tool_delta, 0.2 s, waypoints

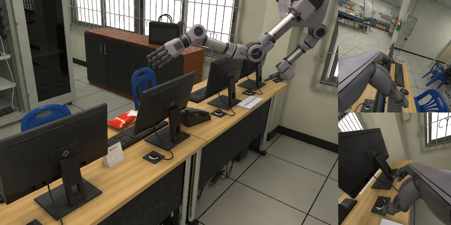R 771 736 2182, -63 59 50, 62 0 78, 79, tips 15 0 124, 25 94 126, 5 94 125, -11 40 66, -27 37 59. L -50 384 1416, -76 59 27, 34 1 94, 96, tips 15 12 123, 26 -105 124, 5 -106 125, -16 -106 122, -40 -102 103. Base. Camera 894, 2 43 90, 100 -4 0

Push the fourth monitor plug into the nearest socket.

done
